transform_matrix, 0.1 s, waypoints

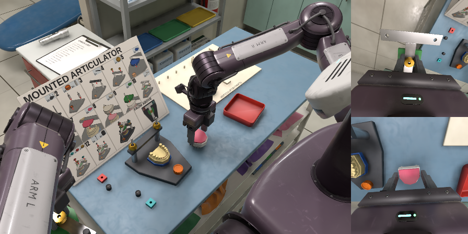R 476 -105 42, 0 0 -100, 23 -97 0, 63. L 378 372 194, 0 0 -100, 44 -90 0, 26. Base. Camera 7 354 791, 55 -43 -72, -60 -80 1
right matrix: 0.972 0.234 0.003 0.476 0.234 -0.972 0.000 -0.105 0.003 0.000 -1.000 0.042; gripper: 0.063
left matrix: 0.897 0.441 -0.002 0.378 0.441 -0.897 0.001 0.372 -0.001 -0.002 -1.000 0.194; gripper: 0.026
base: 0.000 0.000 0.000

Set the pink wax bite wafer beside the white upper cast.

right matrix: 0.970 0.241 0.003 0.477 0.241 -0.970 0.003 -0.104 0.004 -0.002 -1.000 0.041; gripper: 0.073
left matrix: 0.896 0.444 -0.001 0.378 0.444 -0.896 -0.004 0.372 -0.003 0.003 -1.000 0.195; gripper: 0.000
